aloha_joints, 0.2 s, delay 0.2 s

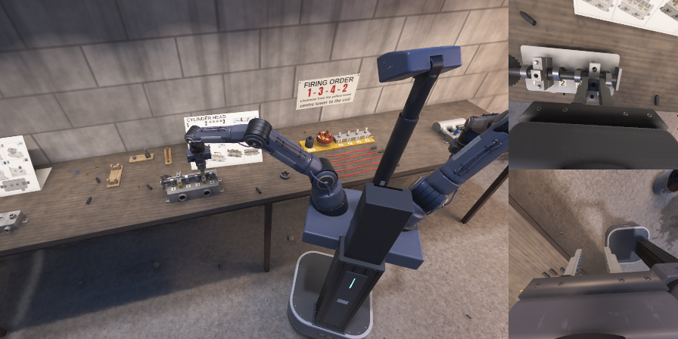R joints 29 11 9 105 -24 60 -100, 381 -386 186, 0 0 -100, -100 -1 0, 40. L joints 112 33 34 58 -10 67 -56, 66 781 164, 18 10 -98, 51 -86 0, 19. Torso joints 575. Base. Camera -786 229 1037, 70 23 -68, 29 -96 -2
[1.955, 0.584, 0.600, 1.010, -0.179, 1.164, -0.977, 0.17, 0.510, 0.189, 0.157, 1.830, -0.416, 1.039, -1.740, 0.36, 0.575, 0.000, 0.000, 0.000]

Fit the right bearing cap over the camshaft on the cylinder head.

[1.959, 0.591, 0.599, 1.025, -0.174, 1.138, -0.976, 0.00, 0.510, 0.189, 0.157, 1.830, -0.416, 1.039, -1.740, 0.36, 0.575, 0.000, 0.000, 0.000]
